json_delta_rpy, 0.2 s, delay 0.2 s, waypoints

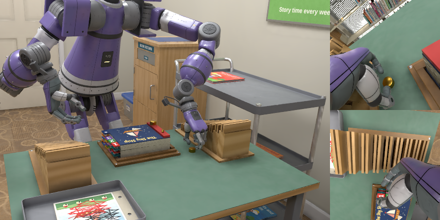R 365 -309 181, 64 65 -42, -30 -30 -91, 28, tips 15 26 125, 21 68 126, 4 69 125, -12 69 121. L 511 76 16, 0 0 -100, -99 17 0, 21, tips 17 -22 106, 17 -72 108, 6 -44 74, -10 -41 65. Base. Camera 1293 -787 538, -70 64 -31, 66 75 4

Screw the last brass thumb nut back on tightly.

{"right": {"position": {"x": 0.7, "y": 0.7, "z": -1.2}, "grip": 0.30, "thumb": {"thumb_x": 0.1, "thumb_y": 0.0, "thumb_z": 0.0}, "index": {"index_x": 0.0, "index_y": 0.3, "index_z": 0.0}, "middle": {"middle_x": 0.0, "middle_y": -0.2, "middle_z": -0.1}, "ring": {"ring_x": 0.8, "ring_y": -1.2, "ring_z": -0.2}}, "left": {"position": {"x": -1.2, "y": 0.3, "z": -17.6}, "grip": 0.23, "thumb": {"thumb_x": 1.4, "thumb_y": -0.2, "thumb_z": 0.7}, "index": {"index_x": -0.3, "index_y": 0.0, "index_z": -0.1}, "middle": {"middle_x": 0.0, "middle_y": 0.4, "middle_z": -0.4}, "ring": {"ring_x": 0.0, "ring_y": 0.2, "ring_z": -0.6}}, "base": {"forward": 0.0, "left": 0.1, "turn_left": 0.0}}
